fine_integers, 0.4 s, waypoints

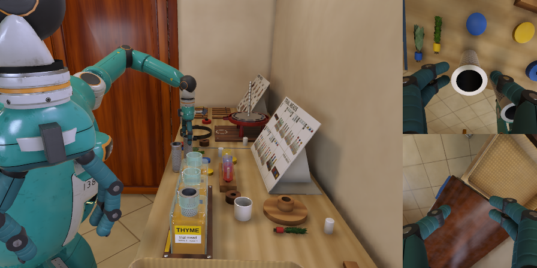R 301 -431 337, 1 0 -100, 78 63 1, 58, tips 0 -38 145, 12 37 146, -12 37 147. L 368 463 113, 0 -1 -100, 21 -98 1, 62, tips 0 40 146, 12 -39 146, -12 -39 146. Base. Camera 458 -685 544, -3 94 -34, 100 3 0
30127,-43147,33701,13461,28262,27,5774,0,-3797,14534,1152,3652,14627,-1151,3722,14683,36779,46251,11264,31191,3270,-57,6184,0,4027,14555,1152,-3861,14639,-1152,-3873,14645,0,0,0

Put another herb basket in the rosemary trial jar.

30157,-43138,33612,13462,28248,67,5777,0,-3822,14532,1151,3680,14629,-1152,3764,14685,36782,46254,11297,31191,3350,63,2994,0,2507,14563,1151,-2498,14652,-1152,-2507,14657,8,2,0
